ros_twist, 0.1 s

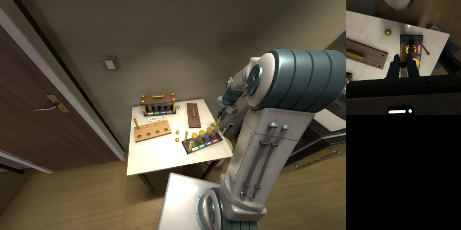R 505 -15 174, 0 0 -100, -78 -63 0, 15. Base. Head 13 48. Camera 1 167 693, 65 15 -74, 22 -98 0

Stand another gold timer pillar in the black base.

twist: {linear: {x: -0.001, y: -0.001, z: -0.130}, angular: {x: 0.00, y: 0.00, z: 0.00}}
gripper: {position: 0.011}
cmd_vel: {linear: {x: 0.000, y: 0.000}, angular: {z: 0.00}}
head: {pan: 0.00, tilt: 0.00}
